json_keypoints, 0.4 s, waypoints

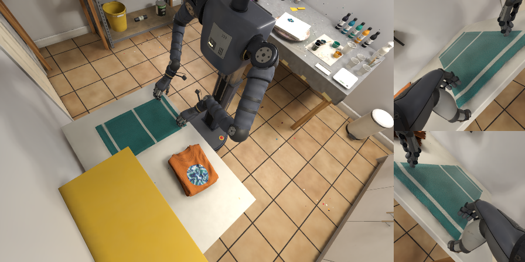R 327 -183 30, 17 5 -98, 95 26 18, 65, tips 15 7 125, 21 87 125, 4 87 125, -12 87 122, -28 89 109. L 326 53 30, 17 -5 -98, -95 25 -18, 64, tips 15 -7 125, 21 -87 126, 4 -87 126, -12 -87 122, -27 -88 109. Base. Camera 731 473 1040, -37 -27 -89, -77 62 13
{"right": {"points": [306.4, -188.7, 147.9, 286.4, -193.7, 22.4, 367.0, -172.1, 37.3], "thumb": [14.7, 7.1, 124.8], "index": [20.9, 86.7, 125.2], "middle": [4.0, 87.0, 125.4], "ring": [-12.2, 87.0, 122.0], "little": [-27.7, 89.1, 109.2]}, "left": {"points": [305.9, 59.0, 148.2, 286.1, 64.1, 22.6, 366.5, 42.9, 37.5], "thumb": [15.2, -7.3, 124.6], "index": [21.0, -86.8, 125.8], "middle": [3.8, -86.8, 125.6], "ring": [-12.3, -87.0, 121.6], "little": [-27.0, -88.3, 109.5]}, "base": [0.0, 0.0, 0.000]}

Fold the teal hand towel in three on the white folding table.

{"right": {"points": [307.6, -198.5, 221.5, 284.1, -207.3, 96.6, 363.2, -178.5, 108.7], "thumb": [14.5, 7.3, 124.8], "index": [20.8, 87.4, 125.0], "middle": [4.3, 87.2, 125.6], "ring": [-13.0, 86.5, 122.4], "little": [-27.6, 89.1, 109.2]}, "left": {"points": [307.8, 70.2, 221.2, 284.0, 78.4, 96.5, 362.9, 49.8, 108.4], "thumb": [15.1, -7.3, 124.5], "index": [20.9, -87.3, 125.5], "middle": [4.2, -87.2, 125.6], "ring": [-12.1, -86.4, 121.8], "little": [-27.4, -89.3, 109.0]}, "base": [-0.1, 0.0, 0.000]}
